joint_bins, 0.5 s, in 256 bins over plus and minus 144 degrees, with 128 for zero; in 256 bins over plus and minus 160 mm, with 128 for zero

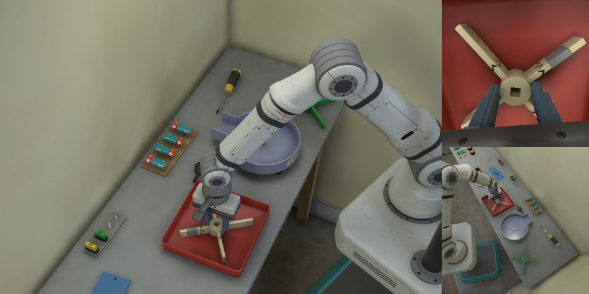R joints -51 38 108 -1 34 -62, 387 398 42, 0 0 -100, 92 40 0, 39. Torso joints 487. Base. Camera -209 954 1268, 48 -46 -75, -69 -72 0

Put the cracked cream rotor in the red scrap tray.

128 127 128 128 128 128 135 129 128 128 128
